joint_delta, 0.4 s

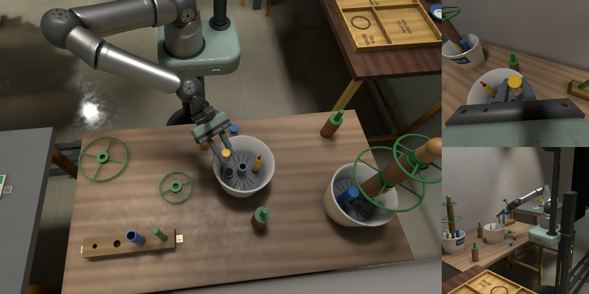R joints 61 73 81 135 38 -41 77, 550 108 242, 71 42 -57, 50 -86 0, 26. Torso joints 594. Camera 891 48 980, -45 6 -89, 10 99 1

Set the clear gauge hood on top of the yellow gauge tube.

R382505508480515477500474 T501
